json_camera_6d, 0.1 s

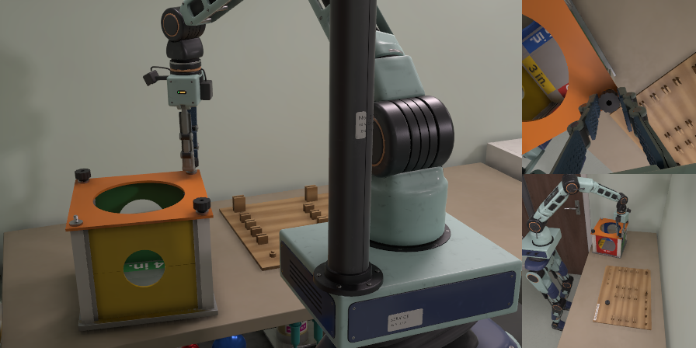R -149 -34 1463, 1 94 34, 10 -34 94, 30. Base. Camera 696, -2 -94 -33
{"arm": {"position": [-0.149, -0.034, 1.463], "rotation": [-0.995, -0.021, 0.098, 0.099, -0.339, 0.936], "gripper": 0.030}, "base": [0.000, 0.000, 0.000]}

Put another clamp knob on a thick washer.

{"arm": {"position": [-0.149, -0.032, 1.461], "rotation": [-0.876, -0.145, 0.460, 0.482, -0.302, 0.822], "gripper": 0.000}, "base": [0.000, 0.000, 0.000]}
